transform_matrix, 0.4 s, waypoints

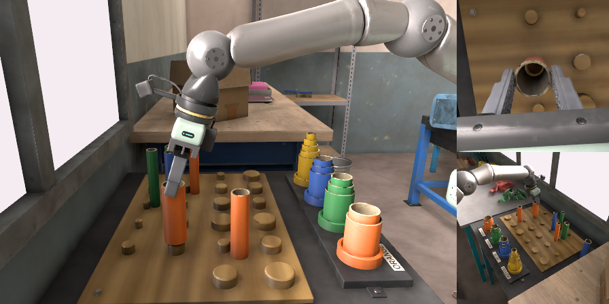R 796 148 136, 31 0 -95, 0 -100 0, 40. Base. Camera 723 696 363, -4 -95 -30, -100 4 0
matrix: 0.951 0.000 0.309 0.796 -0.001 -1.000 0.002 0.148 0.309 -0.002 -0.951 0.136; gripper: 0.040
base: 0.000 0.000 0.000

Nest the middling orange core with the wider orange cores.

matrix: 0.952 -0.001 0.307 0.781 -0.001 -1.000 0.002 0.151 0.307 -0.002 -0.952 0.209; gripper: 0.037
